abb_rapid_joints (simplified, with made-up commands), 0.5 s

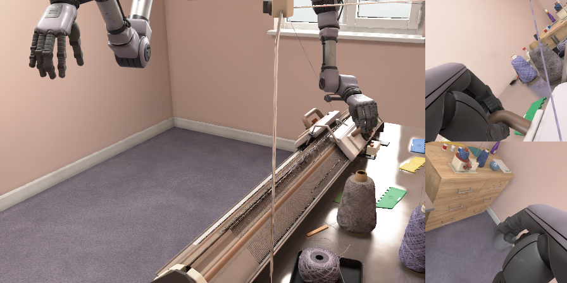R joints 32 4 109 4 -104 1, 569 -290 475, 0 0 -100, 100 0 0, 96, tips 15 -12 123, 26 105 124, 5 106 125, -16 106 122, -40 102 103. L joints -60 24 88 44 44 -12, 76 479 145, 53 17 -83, -81 -19 -56, 3, tips 17 -37 123, 22 -60 127, 5 -50 125, -11 -47 122, -28 -49 110. Torso joints 744. Base. Camera 1450 169 666, -91 -14 -38, -14 99 -4
T_ROB_R: MoveAbsJ [31.5,4.3,109.4,4.4,-103.9,1.5], v10, fine, tool0;
T_ROB_R: g_MoveTo 96.0;
T_ROB_R: Set_thumb [15.0,-12.0,123.1];
T_ROB_R: Set_index [25.9,105.4,124.4];
T_ROB_R: Set_middle [5.0,106.3,125.3];
T_ROB_R: Set_ring [-16.1,106.2,121.7];
T_ROB_R: Set_little [-39.7,102.0,103.2];
T_ROB_L: MoveAbsJ [-60.0,24.0,88.0,44.3,43.9,-11.6], v10, fine, tool0;
T_ROB_L: g_MoveTo 2.6;
T_ROB_L: Set_thumb [17.2,-37.1,123.0];
T_ROB_L: Set_index [21.5,-59.8,126.9];
T_ROB_L: Set_middle [5.0,-49.6,124.7];
T_ROB_L: Set_ring [-10.8,-47.2,121.8];
T_ROB_L: Set_little [-28.4,-48.6,109.7];
Set_torso [743.6];
Set_base [0.0,0.0,0.0];

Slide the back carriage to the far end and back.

T_ROB_R: MoveAbsJ [31.6,4.5,109.4,4.6,-103.9,1.5], v10, fine, tool0;
T_ROB_L: MoveAbsJ [-52.0,21.5,102.6,63.4,27.8,-38.0], v300, fine, tool0;
T_ROB_L: g_MoveTo 0.0;
T_ROB_L: Set_thumb [20.8,-63.6,110.3];
T_ROB_L: Set_index [19.5,-38.5,118.1];
T_ROB_L: Set_middle [5.0,-44.5,121.7];
T_ROB_L: Set_ring [-11.0,-47.4,121.9];
T_ROB_L: Set_little [-28.8,-48.5,109.7];
Set_base [-0.1,0.1,0.0];
